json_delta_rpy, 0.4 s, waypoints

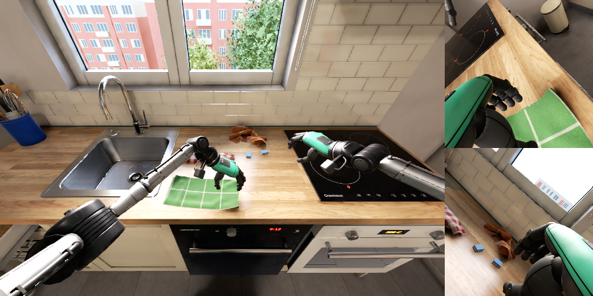R 550 -267 334, 43 21 -88, 80 37 48, 42, tips 15 18 124, 21 76 125, 4 75 126, -13 76 121, -28 77 109. L 497 -24 204, 0 -1 -100, 2 100 -1, 63, tips 15 -8 125, 21 -85 126, 4 -86 126, -12 -86 122, -28 -88 109. Base. Head 0 39. Camera 88 0 733, 77 0 -63, 0 -100 0

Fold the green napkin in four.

{"right": {"position": {"x": 0.1, "y": -0.2, "z": -0.1}, "thumb": {"thumb_x": -0.3, "thumb_y": 0.0, "thumb_z": 0.5}, "index": {"index_x": -0.3, "index_y": 0.7, "index_z": 0.1}, "middle": {"middle_x": 0.0, "middle_y": -0.1, "middle_z": 0.0}, "ring": {"ring_x": 0.0, "ring_y": 0.1, "ring_z": 0.0}, "little": {"little_x": 0.3, "little_y": -0.2, "little_z": 0.4}}, "left": {"position": {"x": 0.9, "y": -6.4, "z": -43.7}, "rotation": {"roll": 0.0, "pitch": -0.4, "yaw": -1.5}, "thumb": {"thumb_x": -0.9, "thumb_y": -0.3, "thumb_z": -0.1}, "index": {"index_x": 0.0, "index_y": -0.1, "index_z": 0.0}, "middle": {"middle_x": 0.0, "middle_y": 0.2, "middle_z": 0.0}, "ring": {"ring_x": 0.0, "ring_y": -0.2, "ring_z": 0.0}, "little": {"little_x": 0.5, "little_y": 0.1, "little_z": -0.4}}, "base": {"forward": 0.2, "left": 0.0, "turn_left": 0.0}, "head": {"pan": 0.1, "tilt": 0.1}}
